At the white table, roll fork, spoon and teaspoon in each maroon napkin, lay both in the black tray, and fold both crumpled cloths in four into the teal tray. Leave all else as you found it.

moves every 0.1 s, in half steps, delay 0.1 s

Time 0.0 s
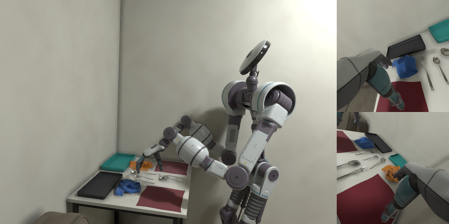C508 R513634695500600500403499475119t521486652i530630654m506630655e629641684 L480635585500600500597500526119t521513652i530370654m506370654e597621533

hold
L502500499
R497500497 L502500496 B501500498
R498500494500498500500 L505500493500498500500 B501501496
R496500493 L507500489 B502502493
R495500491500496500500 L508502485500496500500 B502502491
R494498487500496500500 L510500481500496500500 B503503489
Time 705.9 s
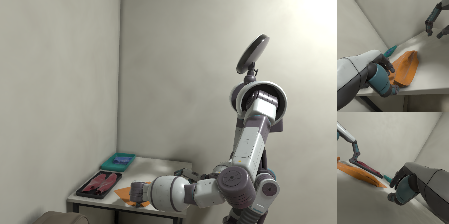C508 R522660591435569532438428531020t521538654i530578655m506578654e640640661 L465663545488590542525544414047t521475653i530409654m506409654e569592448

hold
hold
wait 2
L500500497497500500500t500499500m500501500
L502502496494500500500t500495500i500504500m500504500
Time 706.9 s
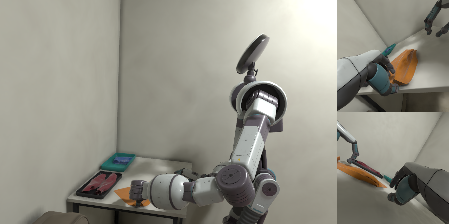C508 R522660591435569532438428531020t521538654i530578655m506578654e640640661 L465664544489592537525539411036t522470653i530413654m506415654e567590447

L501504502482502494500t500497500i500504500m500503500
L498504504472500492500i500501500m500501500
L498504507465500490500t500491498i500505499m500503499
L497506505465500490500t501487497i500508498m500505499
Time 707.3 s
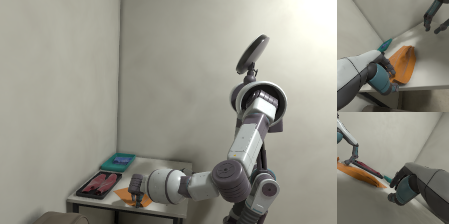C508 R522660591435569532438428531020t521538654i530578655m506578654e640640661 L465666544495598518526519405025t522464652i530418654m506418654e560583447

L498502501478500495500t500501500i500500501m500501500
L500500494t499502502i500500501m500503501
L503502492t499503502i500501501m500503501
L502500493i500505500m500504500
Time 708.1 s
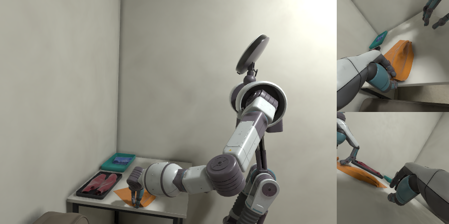C508 R522660591435569532438428531020t521538654i530578655m506578654e640640661 L466666542496599512527512404012t522458653i530426655m506427655e557580446

L502500493t501490497i500507498m500504499
L502500493t500498500i500502500m500503500
Lt500499500i500501500m499500500
Lt500493498i500505498m500502499
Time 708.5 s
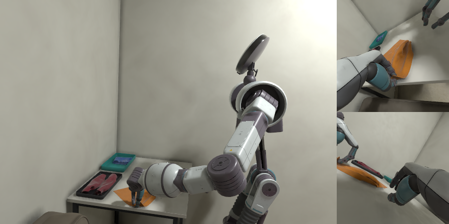C508 R522660591435569532438428531020t521538654i530578655m506578654e640640661 L466666541496599512527512404004t522454652i530429654m506429654e558580446

Lt502482493i499513495m500505497
Lt502480493i499514495m501507497
Lt502483494
hold
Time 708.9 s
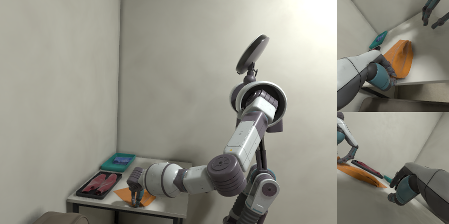C508 R522660591435569532438428531020t521538654i530578655m506578654e640640661 L466666541496599512527512404000t522450651i529432654m506433652e558580446

Lt502483493i500513495
Lm500504499
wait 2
Lt502482493
hold
L500490503502498499500
L502474506503494500500i500514495
L502456509507492502500
L503444513508490503500
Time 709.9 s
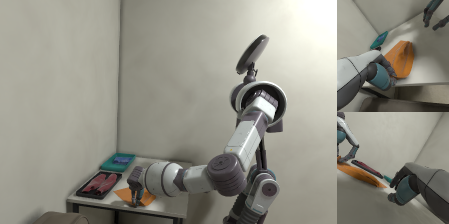C508 R522660591435569532438428531020t521538654i530578655m506578654e640640661 L466662542496599513529514405000t522450652i530432654m506434652e559578444

L503436516508490503500
L503432516508488503500m500504499
L503434516511488504500
L505436515510490502500t502481493
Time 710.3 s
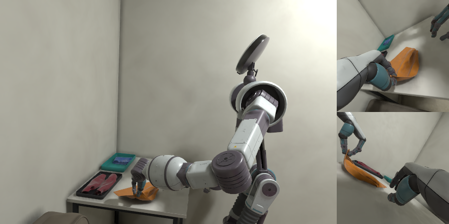C508 R522660591435569532438428531020t521538654i530578655m506578654e640640661 L467649545492598519536520409000t522450652i530433654m506434653e561572439

L505434515507490502500
L504432517504490502500
L504434520503488500500i499514494m500504498
L504434520503490500500
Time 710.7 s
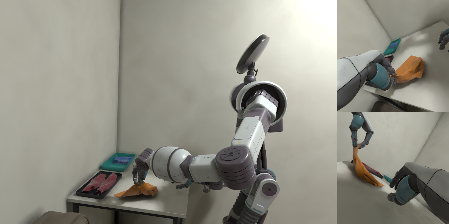C508 R522660591435569532438428531020t521538654i530578655m506578654e640640661 L468635549489597522542525413000t522450652i530432654m506434653e562567436

L504434517501490502500
L504434517501490502500
L503432516501490502500
L502432512504490502500
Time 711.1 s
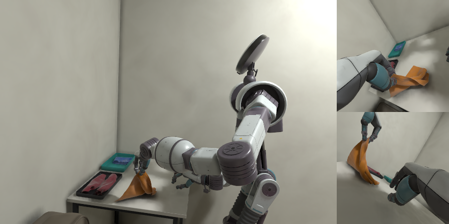C508 R522660591435569532438428531020t521538654i530578655m506578654e640640661 L469621553487597522549526417000t522450652i530432654m506434653e562562434

L504440507503490500500e506494495
L502452506e511526504
L501460504500496500500e520566517
L498462501501494502500e525588529
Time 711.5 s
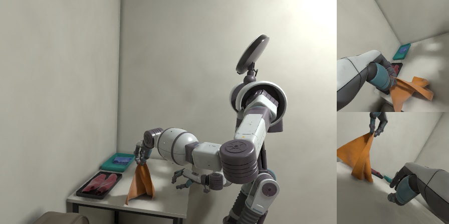C508 R522661591436569532438428531020t521538654i530578655m506578654e640640661 L469608554485596523553527420000t522450652i530432654m506434653e565567435

L495448497501492502500e522600542
L493438495498492501500e514602554
L494434492497492500500e503596563
L491432489500492500500e493582566
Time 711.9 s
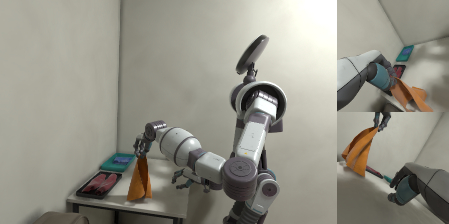C508 R522660591435569532438428531020t521538654i530578655m506578654e640640661 L468598553483596523557528423000t522450652i530432654m506434653e568587445

L490438488500494500500e486566564
L490444488499494498500e480550559
L491452489497496500500e479532547
L494468492497496500500e482520531
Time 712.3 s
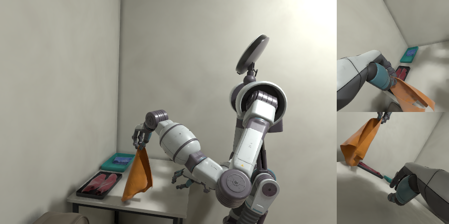C508 R522660591435569532438428531020t521538654i530578655m506578654e640640661 L466585550483596522561528426000t522450652i530432654m506434653e565598456

L496482495e487510516
hold
hold
hold
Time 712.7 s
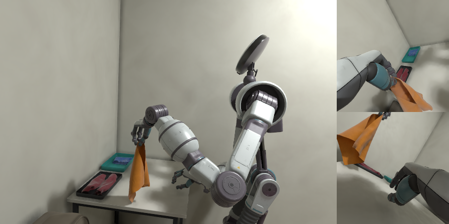C508 R522660591435569532438428531020t521538654i530578655m506578654e640640661 L466582549482596521562527426000t522450652i530432654m506434653e564600458

hold
hold
hold
hold
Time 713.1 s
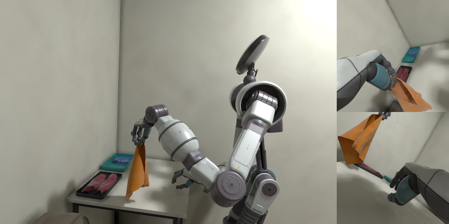C508 R522660591435569532438428531020t521538654i530578655m506578654e640640661 L466583549482596521562527426000t522450652i530432654m506434653e564600458

hold
hold
hold
hold
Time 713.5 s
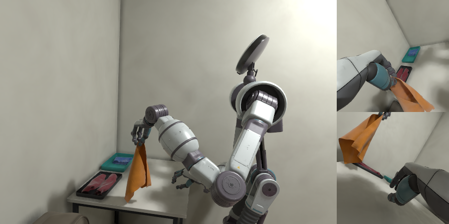C508 R522660591435569532438428531020t521538654i530578655m506578654e640640661 L466583549482596521562527426000t522450652i530432654m506434653e564600458

hold
hold
hold
hold
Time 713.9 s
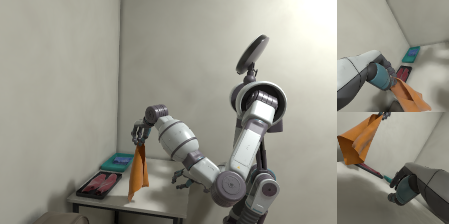C508 R522660591435569532438428531020t521538654i530578655m506578654e640640661 L466583549482596521562527426000t522450652i530432654m506434653e564600458

hold
hold
hold
hold
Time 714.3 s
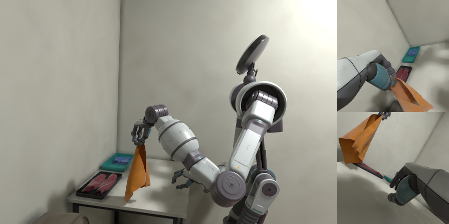C508 R522660591435569532438428531020t521538654i530578655m506578654e640640661 L466583549482596521562527426000t522450652i530432654m506434653e564600458

hold
hold
hold
hold
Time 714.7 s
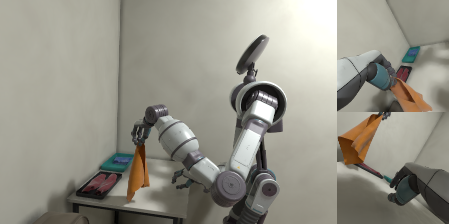C508 R522660591435569532438428531020t521538654i530578655m506578654e640640661 L466583549482596521562527426000t522450652i530432654m506434653e564600458

hold
hold
hold
hold
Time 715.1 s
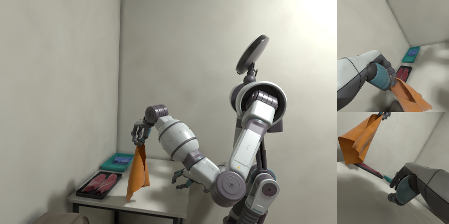C508 R522660591435569532438428531020t521538654i530578655m506578654e640640661 L466583549482596521562527426000t522450652i530432654m506434653e564600458

hold
hold
hold
hold
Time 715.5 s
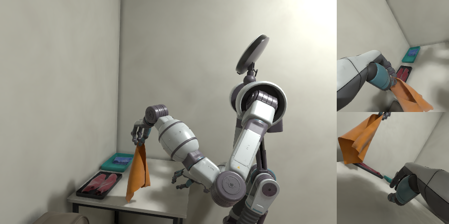C508 R522660591435569532438428531020t521538654i530578655m506578654e640640661 L466583549482596521562527426000t522450652i530432654m506434653e564600458

hold
hold
hold
hold
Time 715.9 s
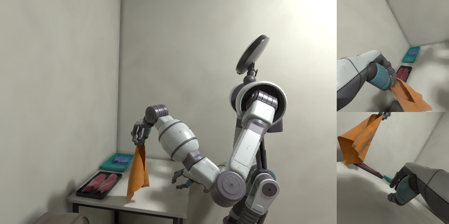C508 R522660591435569532438428531020t521538654i530578655m506578654e640640661 L466583549482596521562527426000t522450652i530432654m506434653e564600458

hold
hold
hold
hold
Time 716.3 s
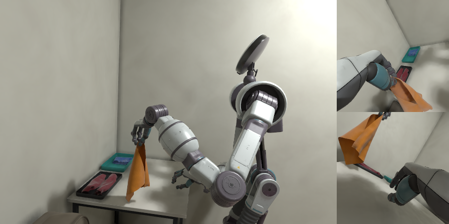C508 R522660591435569532438428531020t521538654i530578655m506578654e640640661 L466583549482596521562527426000t522450652i530432654m506434653e564600458

hold
L529498509e513536531
L560498518e526568559
L580498526e535586581
L583496529e531580586
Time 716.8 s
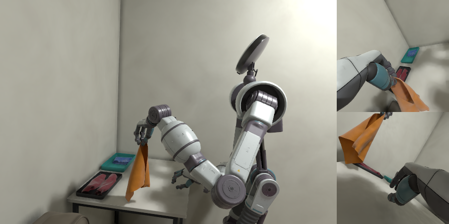C508 R522661591436569532438428531020t521538654i530578655m506578654e640640661 L473583551482596521561528426000t522450652i530432654m506434653e568611468

L573496530e525566581
L555498527e517548567
L534500521e509530550
L517502517e501520536
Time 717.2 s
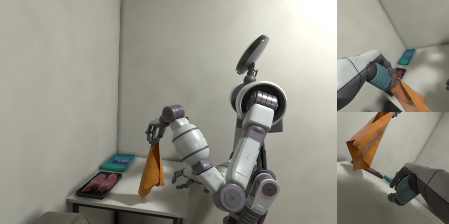C508 R522660591435569532438428531020t521538654i530578655m506578654e640640661 L487582557482596521561528426000t522450652i530432654m506434653e573621482

L493518516e498512525
L469534516497500497500e495520544
L452544515e493524563
L445548515497500497500e494518552
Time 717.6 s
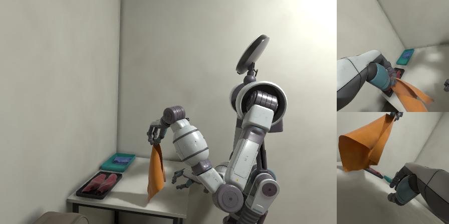C508 R522660590435569532438428531020t521538654i530578655m506578654e640640661 L484587560483596520562527426000t522450652i530432654m506434653e572625491

L446546514e489506528
L447540511497500500500
L448542510497500500500
L448536510497500500500
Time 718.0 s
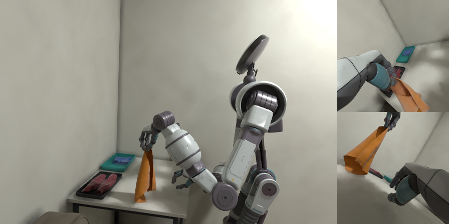C508 R522661591436569532438428531020t521538654i530578655m506578654e640640661 L473596563485597519562524425000t522450652i530432654m506434653e569626496

L447538511497500500500
L447540511497500500500
L448540510497500500500
L447540508499500498500
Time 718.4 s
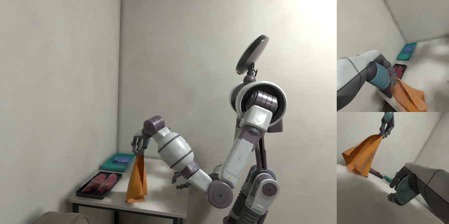C508 R522660591435569532438428531020t521538654i530578655m506578654e640640661 L462604565486598517562522425000t522450652i530432654m506434653e565625499

L447540508499498498500
L450542509
L450542509498498501500
L448542507498498501500
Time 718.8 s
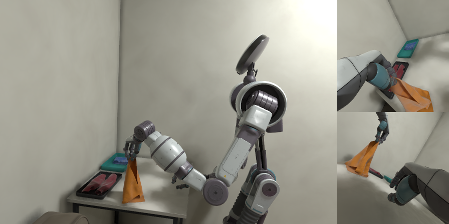C508 R522660591435569532438428531020t521538654i530578655m506578654e640640661 L451613567488598516563520425000t522450652i530432654m506434653e561624502

L451542507497498500500
L451542507
L451544507498498501500
L451544507498496501500
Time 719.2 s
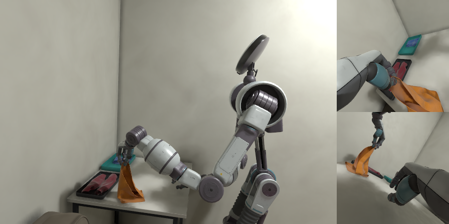C508 R522660591435569532438428531020t521538654i530578655m506578654e640640661 L440622568488598514564519425000t522450652i530432654m506434653e556622506

L454540508
L458538507499498498500
L467532504
L474522504
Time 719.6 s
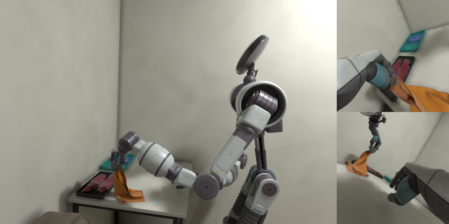C508 R522660591435569532438428531020t521538654i530578655m506578654e640640661 L431630570489599513565517426000t522450652i530432654m506434653e552620510

L487512503
hold
hold
hold
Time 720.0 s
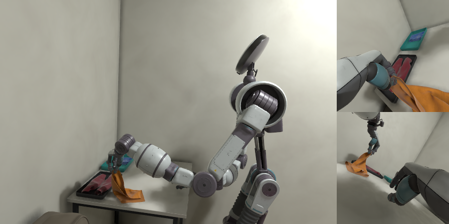C508 R522660591435569532438428531020t521538654i530578655m506578654e640640661 L428632570489598513565517426000t522450652i530432654m506434653e551620510

hold
hold
R489496493t500499500i500501500 L502496499
R477492488501498502500 L503492497
R466486482501496502500t500497500i500503500m500503501 L504486499
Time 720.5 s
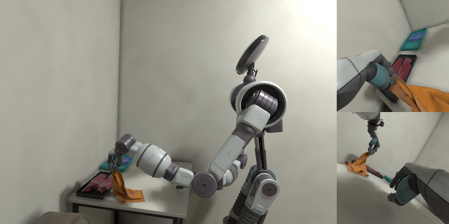C508 R521660590435569532438428531020t521538654i530578655m506578654e638640660 L429632570489598513565517426000t522450652i530432654m506434653e551620510

R461488478501494502500t500499500i500501500m500501501 L504486499501500502500
R458488475500494503500t500496500i500504500m500504500 L506484500
R458490475500494503500t500499500i500501500m500501500 L507484499
R460490474t500496500i500504500m500504500 L507484499
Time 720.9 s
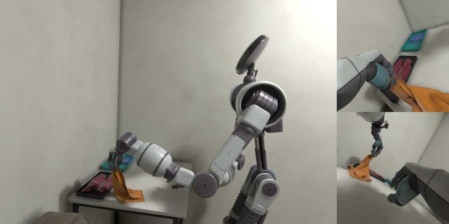C508 R513657585433568530438427528025t521535654i530581655m506581655e632641656 L430629570488598514565518426000t522450652i530432654m506434653e552620510

R460492474501494502500t501499500i500501500m500501500e461500486 L506484498501500502500
R460496474500494503500t501496500i500504500m500504500e461498488 L506482498
R461500476500494503500t500499500i499500500m500501500e463498487 L506482498
R461502473500494503500t500496500i500503500m500504500 L506484500
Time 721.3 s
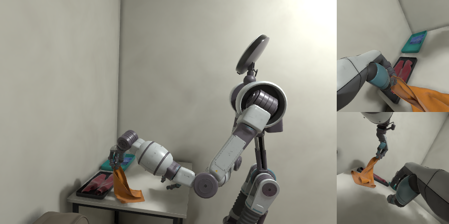C508 R503656579431566528438425525032t521532654i530585655m506584655e624641653 L431624570487598514565520427000t522450652i530432654m506434653e552620509

R463502471501494502500t500499500i500501500m500501500 L507486499
R463502471501494502500t500496500i500504500m500504500 L506482498501500502500
R465502472t500499500i500501500m500501500 L504482499
R467504473500496503500t500496500i500503500m500503500 L504486499
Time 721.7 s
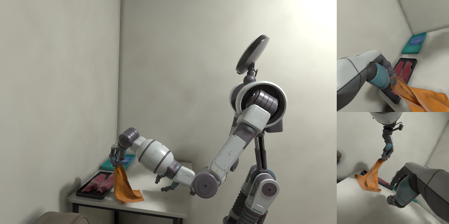C508 R496656574429566526438424522037t521529654i530587655m506587655e618640648 L432622569486598515565520427000t522450652i530432654m506434653e552620508

R469506476500494503500t500499500i500501500m500500499 L504486499
R476506481t500496500i500504500m500504500 L504488499
R483504486t500495500i500505500m500505500 L503492500503500500500
R491502492500498500500 L503494500
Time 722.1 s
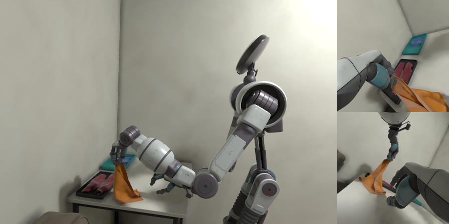C508 R490657569428565524439424521042t521527653i530590655m506589654e614640645 L433619569486598515565520427000t522450652i530432654m506434653e552620508

L502498499500500500500
L500500500
hold
hold
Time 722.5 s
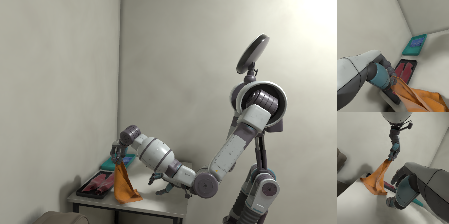C508 R489658568427565524439424520049t521523653i530593655m506593655e613640645 L433619569486598516565521427000t522450652i530432654m506434653e552620508

hold
hold
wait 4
R492496491495506504500
R484492482490512506500t500501500i500499500m500499500
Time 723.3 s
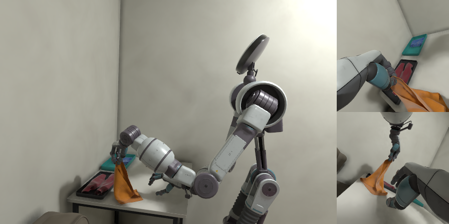C508 R489657568427564524440423522049t521523653i530593655m506593655e613640644 L433619570486598515565521427000t522450652i530432654m506434653e552620508

R475490471485518507500
R470492468482522507500t500502500i500498500m500498500e469494427
R468492469481524508500e453488432
R469494476479524510500e442482444
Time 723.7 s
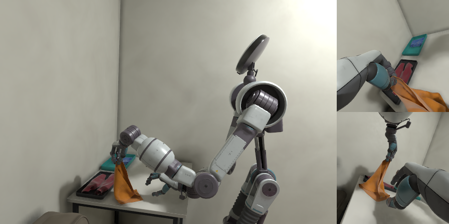C508 R483656562427563527448424539046t521525653i530591655m506591655e607639630 L433619569486598515565521427000t522450652i530432654m506434653e552620508

R469498482482524510500e440478451
R470502486483524511500e439476452
R471506488483524511500e441474453
R471508491485524513500e440470451
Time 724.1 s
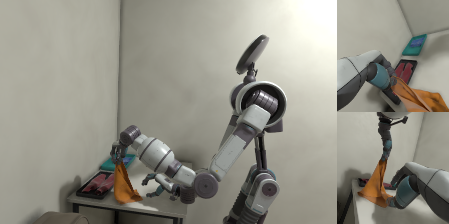C508 R476656559427560532466427559046t521525653i530591655m506591655e594634620 L433619569486598515565521427000t522450652i530432654m506434653e552620508

R469514492485526513500e442466447
R471520493486526512500e444464443
R472522495485524510500e448462445
R473520496488520510500e452460449
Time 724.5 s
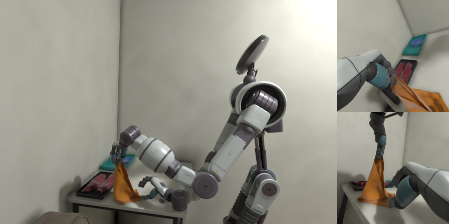C508 R471659558427557538482430569046t521525653i530591655m506591655e583627609 L433619569486598515565521427000t522450652i530432654m506434653e552620508

R479518500491516508500e462464456
R487516500491514505500e473474465
R493508501
hold
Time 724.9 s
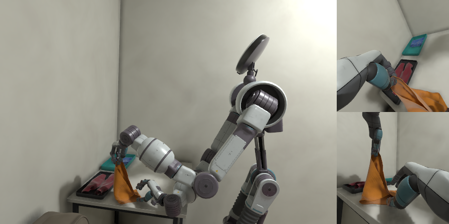C508 R468662558428555542492434574046t521525653i530591655m506591655e577621601 L433619569486598515565521427000t522450652i530432654m506434653e552620508

hold
hold
hold
hold
hold
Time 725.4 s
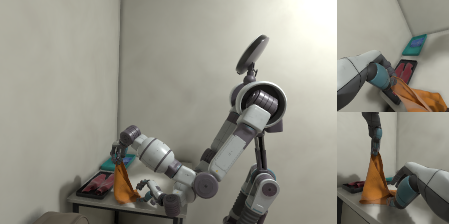C508 R468662558428556542492434575046t521525653i530591655m506591655e577621602 L433619569486598515565521427000t522450652i530432654m506434653e552620508

R495500504
R491502511e487494509
R486502517e479492515
R483502520e479492518
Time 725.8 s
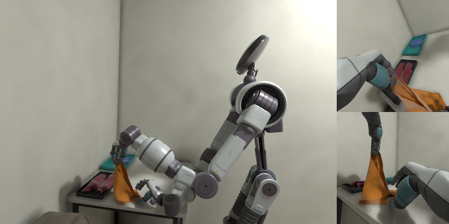C508 R466662560428555542492434575046t521525653i530591655m506591655e574620603 L433618569486598516565521427000t522450652i530432654m506434653e552620508

R486504520e483496520
R488502520e484498524
R491500521e485500526
R495500522e486500527
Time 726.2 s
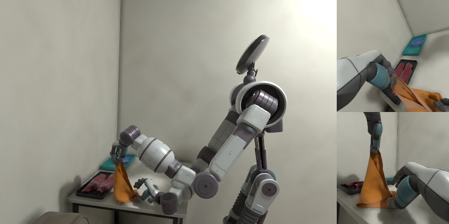C508 R464663564428556542492434575046t521525653i530591655m506591655e571619608 L433619569486598516565521427000t522450652i530432654m506434653e552620508

R495500525e488500529
R497498524e488498529
R499502524e488500529
R500502521e489500528
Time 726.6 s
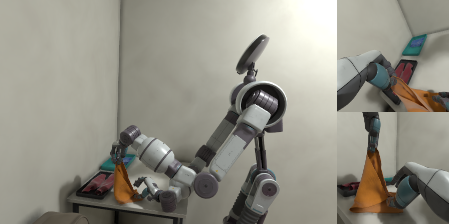C508 R463663569428556542492434575046t521525653i530591655m506591655e569619614 L433619569486598515565521427000t522450652i530432654m506434653e552620508

R500500518
R500498516
hold
hold
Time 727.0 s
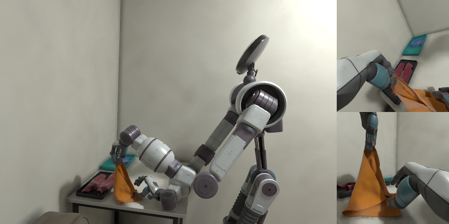C508 R463663572428556542492434575046t521525653i530591655m506591655e568620618 L433619569486598515565521427000t522450652i530432654m506434653e552620508

hold
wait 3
R499502498
R500502497t501505499i500497499m500498499
R500502494t500502500i500498500m500498500
